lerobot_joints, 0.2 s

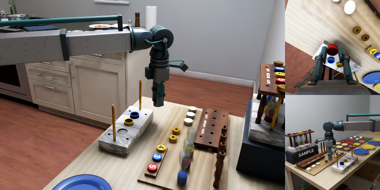R joints -39 92 170 170 0 -91 -3, 669 509 99, 0 1 -100, 68 -74 0, 32. Torso joints 692. Base. Camera 936 -220 488, -37 82 -43, 91 42 1
{"j1.pos": -39.4, "j2.pos": 91.7, "j3.pos": 170.1, "j4.pos": 170.1, "j5.pos": 0.2, "j6.pos": -91.3, "j7.pos": -3.0, "grip.pos": 33, "t1.pos": 692.5, "forward.pos": 0.0, "left.pos": 0.0, "turn_left.pos": 0.0}

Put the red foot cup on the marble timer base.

{"j1.pos": -37.0, "j2.pos": 91.9, "j3.pos": 139.5, "j4.pos": 139.4, "j5.pos": -0.3, "j6.pos": -91.6, "j7.pos": -10.5, "grip.pos": 25, "t1.pos": 692.5, "forward.pos": 0.0, "left.pos": 0.0, "turn_left.pos": 0.0}
